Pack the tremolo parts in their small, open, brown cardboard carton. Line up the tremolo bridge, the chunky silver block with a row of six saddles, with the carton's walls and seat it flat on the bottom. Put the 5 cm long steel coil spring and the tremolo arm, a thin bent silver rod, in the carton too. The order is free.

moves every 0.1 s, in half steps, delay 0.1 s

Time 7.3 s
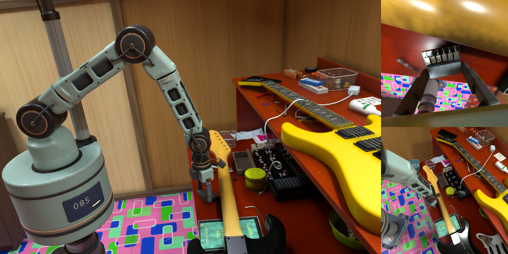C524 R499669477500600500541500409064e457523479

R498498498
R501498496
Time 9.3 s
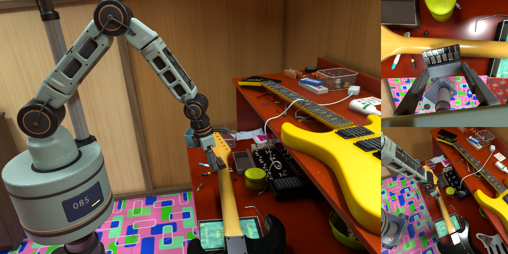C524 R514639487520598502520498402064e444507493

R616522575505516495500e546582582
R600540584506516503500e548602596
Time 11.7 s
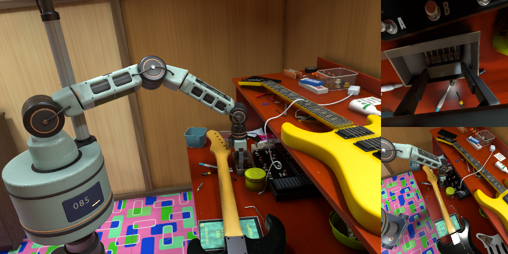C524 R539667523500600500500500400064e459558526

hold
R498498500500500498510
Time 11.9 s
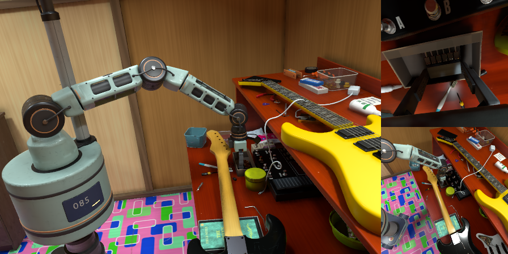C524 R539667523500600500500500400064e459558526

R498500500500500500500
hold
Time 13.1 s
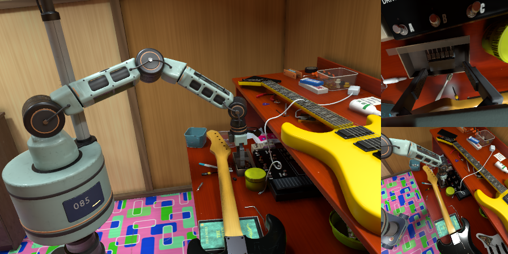C524 R540657520505600503507503400074e457548525

R503448428510468475500
R494446418510464473470
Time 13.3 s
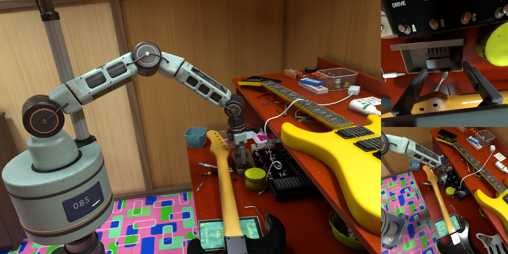C524 R541653515512599507516505401058e456540521

R478450420509462471500
R459454427509460471486
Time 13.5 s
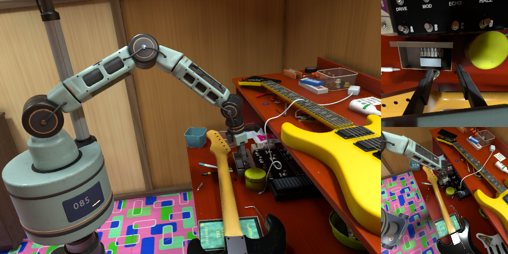C524 R540649508519598511526506404043e455532514

R437464438506458475500
R419472449506454477490
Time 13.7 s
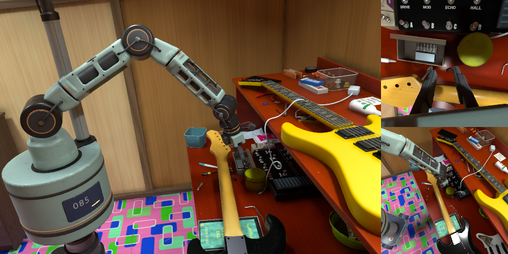C524 R536646502525596515537505407029e454523505

R403486461505454479500
R392498467505452481500
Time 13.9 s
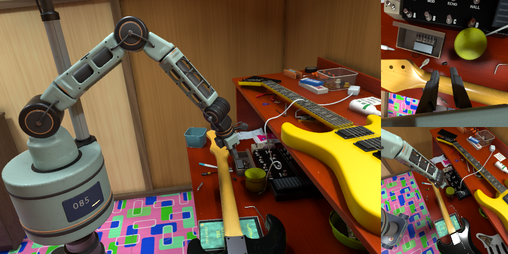C524 R528645499529594520548504413021e451515494

R389516475504452484500
R387530483504450486500
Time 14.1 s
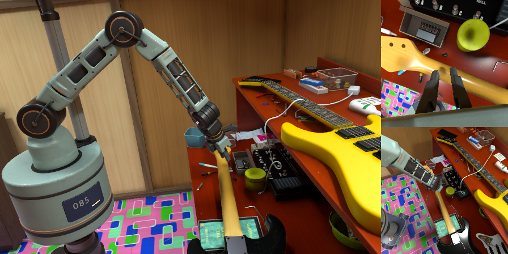C524 R519646496530592525559502420021e449511480

R394546492506450489500
R399560497507450491500
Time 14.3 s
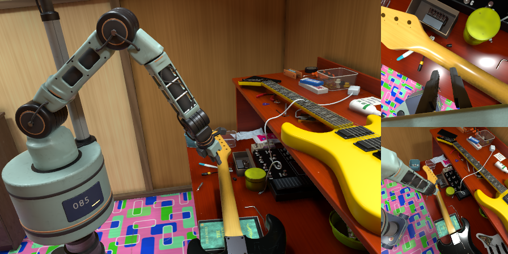C524 R511649495529591530570501428021e448512466

R413568501507452491500
R426570505507456493500
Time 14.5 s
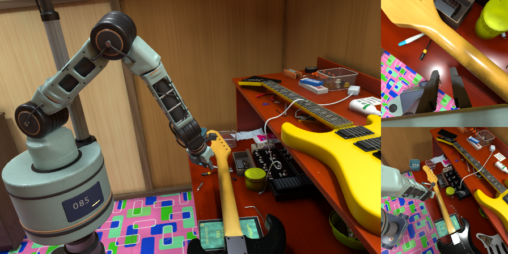C524 R503654495527590535579500439021e448517452

R446564508507464495500
R464556509507472497500
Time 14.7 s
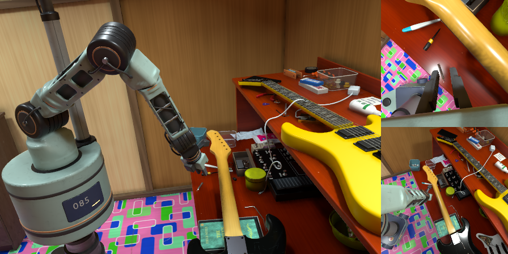C524 R498660495524588540585500448021e448524442

R479540507504482499500
R489524504
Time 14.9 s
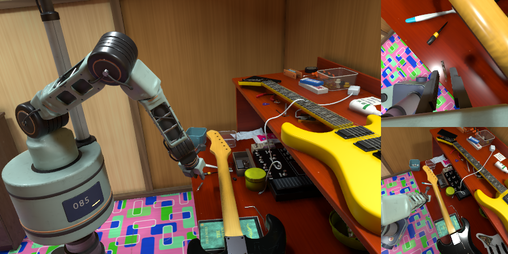C524 R496664496522588543588500453021e450528439

hold
hold
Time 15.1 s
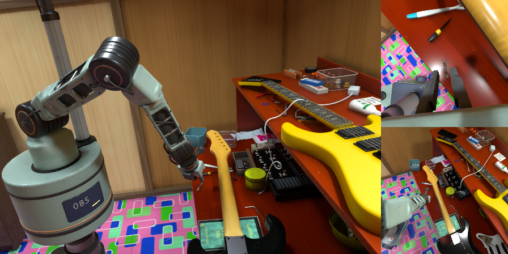C524 R495665496522588543589500455021e450529438

hold
R500500500
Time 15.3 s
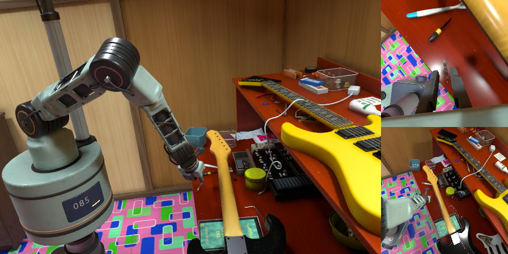C524 R495665496522588543589500455021e450530438

R502512502
R503526505
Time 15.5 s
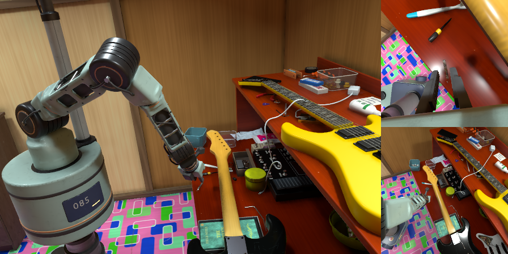C524 R495665496522588543589500455021e450530438

R503538509
R503544509
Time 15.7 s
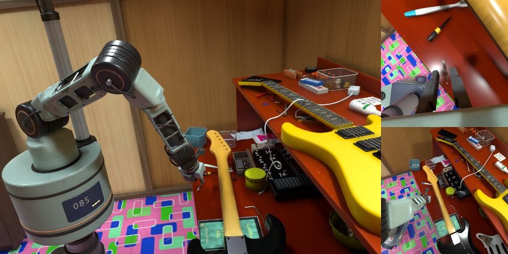C524 R496669497522588543589500455021e451533437

R503538509
R503530507
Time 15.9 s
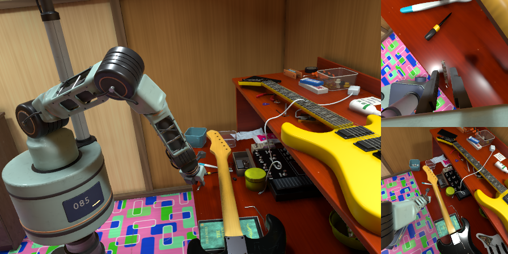C524 R496672497521588543589500455021e453537436

R501516504
R497508504
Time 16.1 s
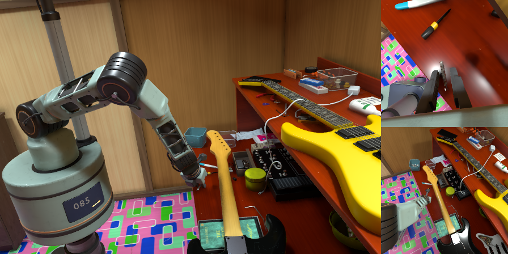C524 R497673497522587543589500454020e453539435

R495508503500500500490
R495508503500500500490
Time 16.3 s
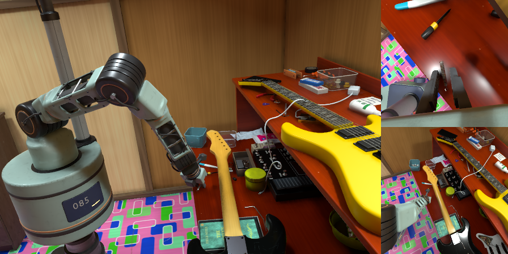C524 R497674498522587543589500454020e453539435

R495508503500498500490
R497508504
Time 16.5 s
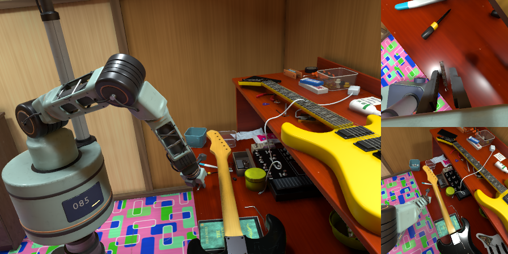C524 R497674498522587543589500454011e453540434

R499504504500498500489
R500502502500500500500
